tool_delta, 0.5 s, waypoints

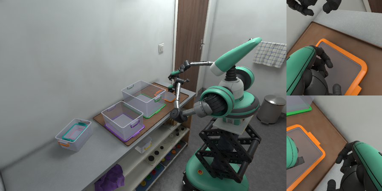R 266 746 1413, -4 100 2, -90 -5 43, 23, tips 16 20 106, 17 72 107, 6 44 74, -10 40 66, -22 39 59. L 252 827 1302, 1 100 1, 37 0 -93, 23, tips 16 -20 106, 17 -72 107, 6 -44 74, -10 -40 66, -21 -39 59. Base. Camera 866, -3 54 84, 100 6 0

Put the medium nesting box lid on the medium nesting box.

R565628593506500487498t501501500i500501501m500500500r500500500l500500499 L497549512500499451499t501499500i500500500m500500501r500500501l500500501 B500500500
